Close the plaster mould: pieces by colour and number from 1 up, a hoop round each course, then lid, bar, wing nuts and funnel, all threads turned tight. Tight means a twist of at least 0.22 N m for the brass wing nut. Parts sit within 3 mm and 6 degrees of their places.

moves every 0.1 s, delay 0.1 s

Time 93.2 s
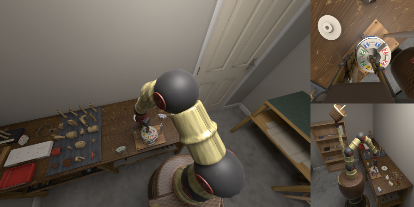C552 R482707343501600500587499450050e517551295 E487552

R507483507500506500500
R514492514500513500500
R524498526500522500500
R532499536500530500500
R538498544500537500500
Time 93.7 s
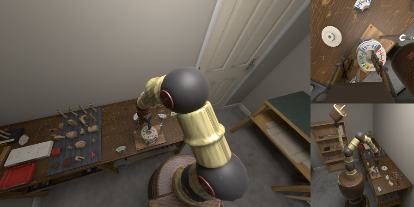C552 R486701349500600500577499436062e521548295 E487552

R541498547501540500500
R543500548501541500500
R543503548501541500500
R541511546501540499500
R538520543501537499500
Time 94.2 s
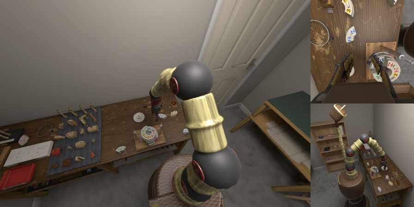C552 R506701372499600499520499402062e528552307 E487552

R531529534501530499500
R522531525501521499500
R512525513501512499500
R505515505
R501506499
